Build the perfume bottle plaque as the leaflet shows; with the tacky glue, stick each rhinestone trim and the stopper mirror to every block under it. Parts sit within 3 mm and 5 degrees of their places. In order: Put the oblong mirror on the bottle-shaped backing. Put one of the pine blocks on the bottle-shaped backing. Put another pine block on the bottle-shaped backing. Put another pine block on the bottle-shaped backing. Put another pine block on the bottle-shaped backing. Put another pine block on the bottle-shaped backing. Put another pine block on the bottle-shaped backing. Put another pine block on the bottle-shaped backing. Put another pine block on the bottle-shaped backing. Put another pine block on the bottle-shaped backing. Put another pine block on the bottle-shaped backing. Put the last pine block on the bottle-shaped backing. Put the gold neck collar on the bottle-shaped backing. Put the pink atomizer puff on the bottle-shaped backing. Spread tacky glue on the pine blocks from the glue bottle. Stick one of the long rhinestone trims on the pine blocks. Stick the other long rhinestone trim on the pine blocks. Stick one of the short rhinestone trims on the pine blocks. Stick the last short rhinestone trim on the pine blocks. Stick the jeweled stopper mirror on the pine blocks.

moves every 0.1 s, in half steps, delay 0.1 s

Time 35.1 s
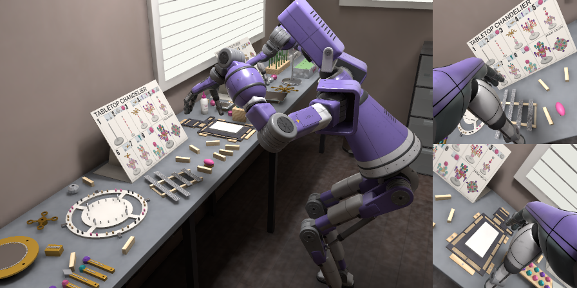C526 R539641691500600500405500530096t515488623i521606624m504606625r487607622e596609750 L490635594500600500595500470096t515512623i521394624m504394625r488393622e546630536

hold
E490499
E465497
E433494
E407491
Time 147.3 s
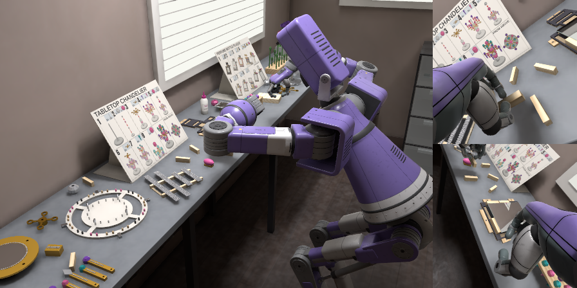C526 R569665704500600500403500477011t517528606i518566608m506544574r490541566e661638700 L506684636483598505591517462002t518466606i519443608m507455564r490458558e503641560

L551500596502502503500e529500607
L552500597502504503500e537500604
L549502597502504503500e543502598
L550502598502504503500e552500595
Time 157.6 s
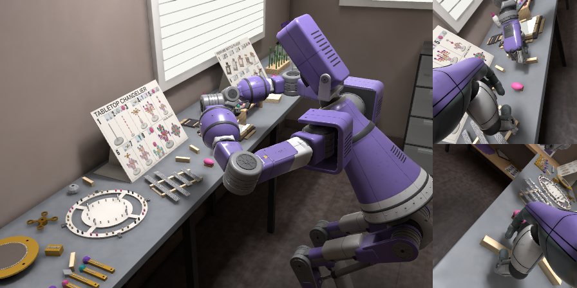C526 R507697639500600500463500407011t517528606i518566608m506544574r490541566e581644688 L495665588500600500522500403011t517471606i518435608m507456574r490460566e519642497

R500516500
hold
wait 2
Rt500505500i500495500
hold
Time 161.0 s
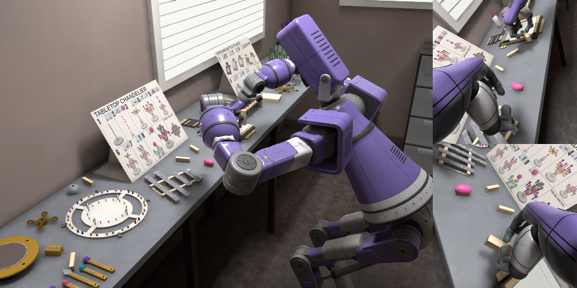C526 R515684662500600500400500498002t518534607i519557608m506545565r490542558e605619697 L495665588500600500522500403011t517471606i518435608m507456574r490460566e519642497

R520500554500564500500e515512509
R518500555499564498500e510504505
R518500550499560498500e502496499
R518500550498562497500e498492497
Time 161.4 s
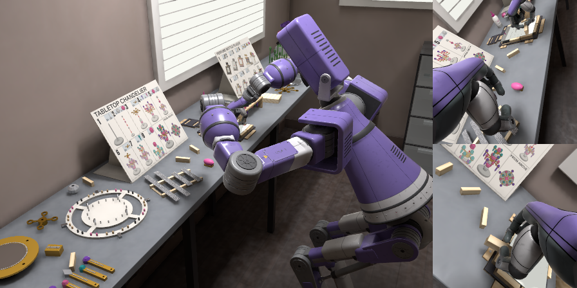C526 R519684672500600499408501538002t518534607i519557608m506545565r490542558e607621699 L495665588500600500522500403011t517471606i518435608m507456574r490460566e519642497

R518500550494562494500e495492496
R516500549491562494500e493496497
R518500550491562494500e491498496
R518502550492562495500e490496495
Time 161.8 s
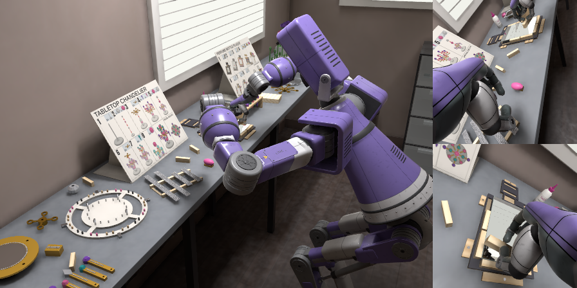C526 R523684683502600493435506576002t518534607i519557608m506545565r490542558e606620698 L495665588500600500522500403011t517471606i518435608m507456574r490460566e519642497

R518502550492562495500t500504497e490496495
R516500549492562495500e484498493
R518500550491562494500e485502495
R518502550491560494500e485504495
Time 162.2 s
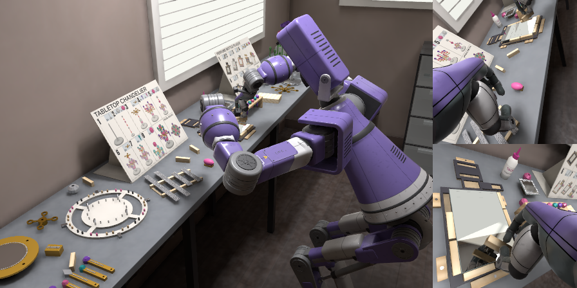C526 R526684694500599486477514596002t518534606i519557608m506545565r490542558e604620697 L495665588500600500522500403011t517471606i518435608m507456574r490460566e519642497

R516504549492560495500e482504495
R517510546494560494500
R515520543492558495500
R513528536492554495500
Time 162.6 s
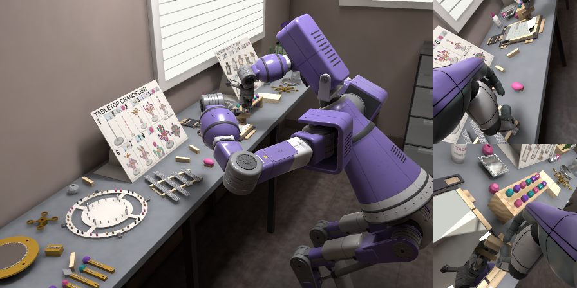C526 R530685704497598480522520595002t518534606i519557608m506545565r490542558e600622696 L495665588500600500522500403011t517471606i518435608m507456574r490460566e519642497

R512530530495546496500
R508524521498530497500
R503512508499512498500
hold
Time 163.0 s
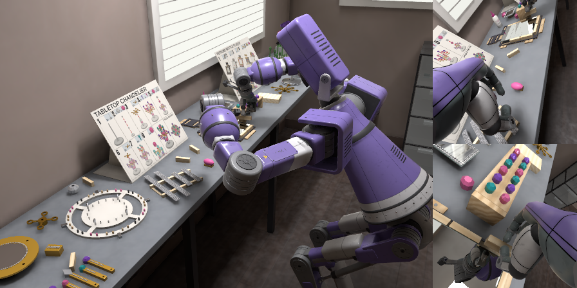C526 R532691710493597478549523584002t518534606i519557608m506545565r490542558e597626696 L495665588500600500522500403011t517471606i518435608m507456574r490460566e519642497

R500500500
R500500500500500500500
R500504500498500501500
R500508500497500502500
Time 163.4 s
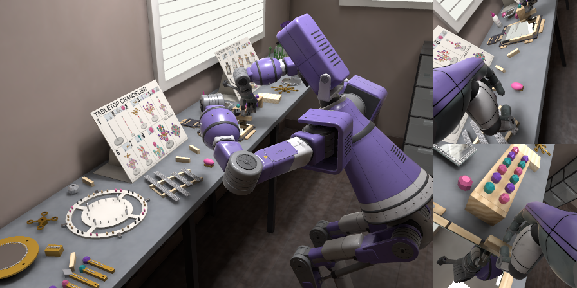C526 R532691710492597477549524584002t518534606i519557608m506545565r490542558e597626696 L495665588500600500522500403011t517471606i518435608m507456574r490460566e519642497

R503510501495502503500
R503512501493502504500
R500512500493502504500
R500514500493500504500
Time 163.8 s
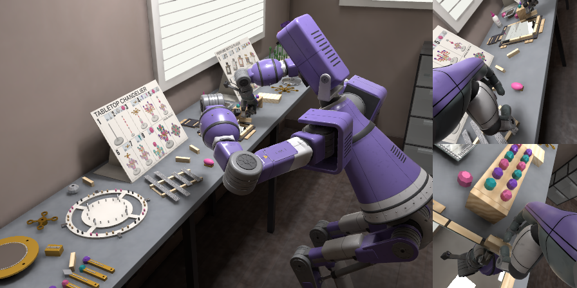C526 R532694710490596473550528582002t518534606i519557608m506545565r490542558e599628697 L495665588500600500522500403011t517471606i518435608m507456574r490460566e519642497

R500516500495500503500
R499514498e498502501
R498510497e497500499
R499508498e496500500 L500500500
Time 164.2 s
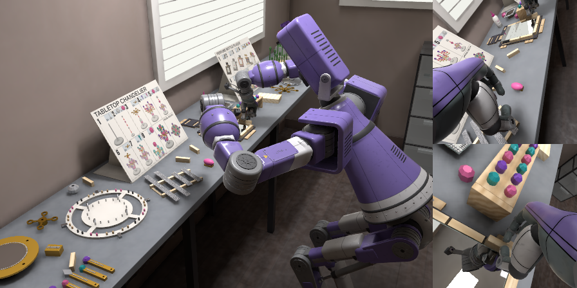C526 R532697709488595471549531581002t518534606i519557608m506545565r490542558e599629698 L495665588500600500522500403011t517471606i518435608m507456574r490460566e519641497

R500506500
R498502501
R498502501
R497502502
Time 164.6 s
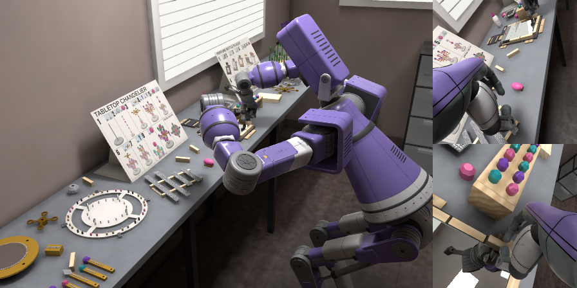C526 R532697709488595471549531581002t518534606i519557608m506545565r490542558e599629697 L495665588500600500522500403011t517471606i518435608m507456574r490460566e519642497

hold
R500502500500500504500
R502502499505500508500
R503502501507500507500
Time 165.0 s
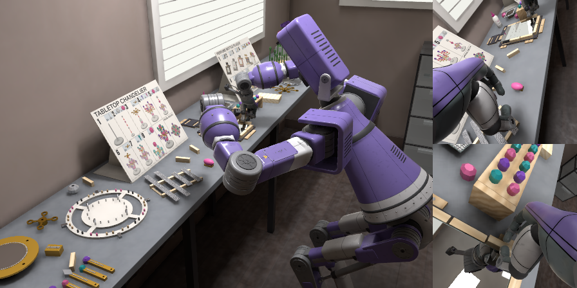C526 R531698709485595474548531582002t518534606i519557608m506545565r490542558e600629698 L495665588500600500522500403011t517471606i518435608m507456574r490460566e519642497

R502502499508500505500
R502500499510500501500
R501500497514500496500
R498500497518500491500
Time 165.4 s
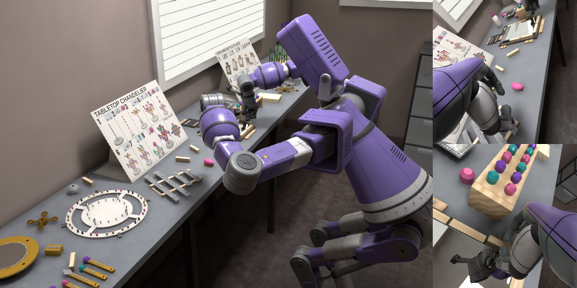C526 R532698709486597482548523585002t518534606i519557608m506545565r490542558e600628698 L495665588500600500522500403011t517471606i518435608m507456574r490460566e519642497

R497500495520500490500
R498500494521500489500
R498502497516500492500
Rt501503498
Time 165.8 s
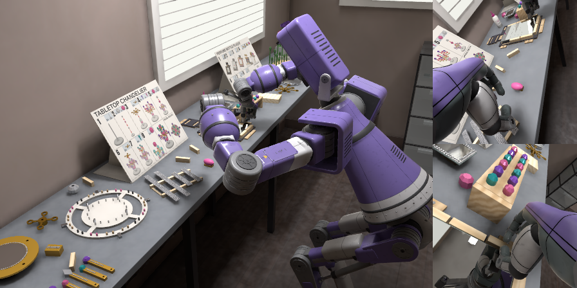C526 R531698709492599494549509587002t518534606i519557608m506545565r490542558e595627695 L495665588500600500522500403011t517471606i518435608m507456574r490460566e519642497

R500500500502502499500
hold
R500500500500500500500
Rt500502499i500498499
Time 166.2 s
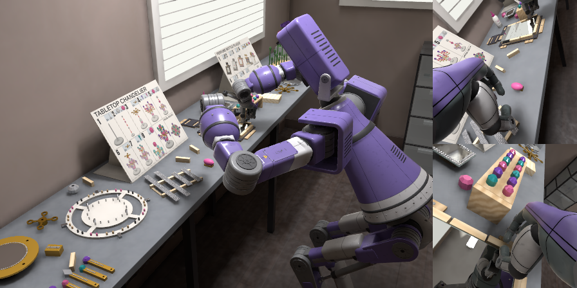C526 R531698709492600495550508586002t518534606i519557608m506545565r490542558e595627695 L495665588500600500522500403011t517471606i518435608m507456574r490460566e519642497

Rt499500500i500499500
Rt500499500i500501500
Rt500498500i500502500
Rt500497500i500503500
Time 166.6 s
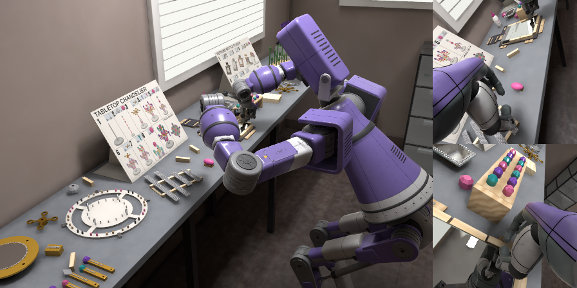C526 R531698709492600495550508586003t518533606i519558608m506545565r490542558e595627695 L495665588500600500522500403011t517471606i518435608m507456574r490460566e519642497

Rt500494501i499508500m500499504r500499503
Rt500497500i499506499m500500506r500499505
Rm500500506r500499506
Rm500500505r500499505
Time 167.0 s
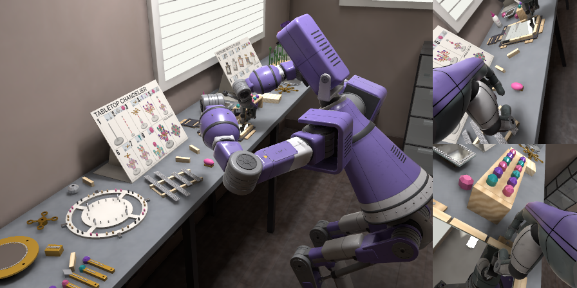C526 R531698709492600495550508586011t518529606i518565608m506544570r490541562e595627695 L495665588500600500522500403011t517471606i518435608m507456574r490460566e519642497

Rm500499504
R501494497r500499502
R502480496e501484497
R504468488504496495500
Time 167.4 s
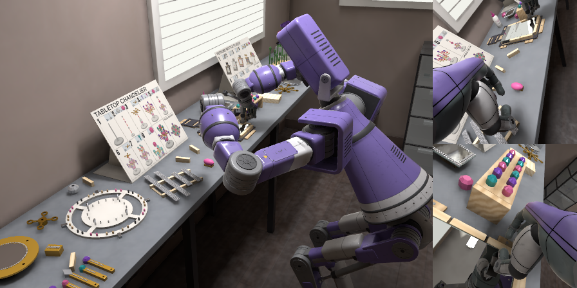C526 R532695709492600495549508587010t518529606i518565608m506543574r490540566e595626695 L495665588500600500522500403011t517471606i518435608m507456574r490460566e519641497

R506462472509492487500
R507470470509492485500
R504486483
R502498496
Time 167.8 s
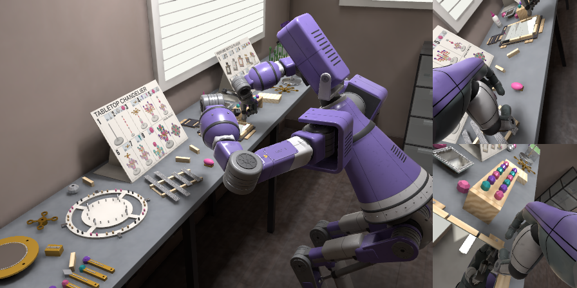C526 R533690704500600500546500589010t518529606i518565608m506543574r490540566e593622693 L495665588500600500522500403011t517471606i518435608m507456574r490460566e519641497

hold
hold
R487480482500492500500
R471460461500482500500
